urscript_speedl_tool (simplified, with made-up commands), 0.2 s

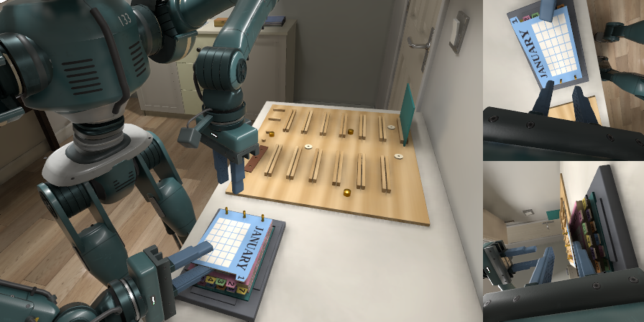R -87 445 369, 76 13 63, -5 99 -15, 33. L -42 368 479, -1 100 -1, -66 0 75, 32. Base. Camera 521, -3 56 83, 100 6 0

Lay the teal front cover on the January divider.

right: speedl(in_tool([0.025, 0.010, -0.074, 0.00, 0.00, 0.00]), a=5)
right: rq_move(179)
left: speedl(in_tool([0.000, 0.000, -0.021, 0.00, 0.00, 0.00]), a=5)
left: rq_move(180)
set_base([0.000, 0.000, 0.00])
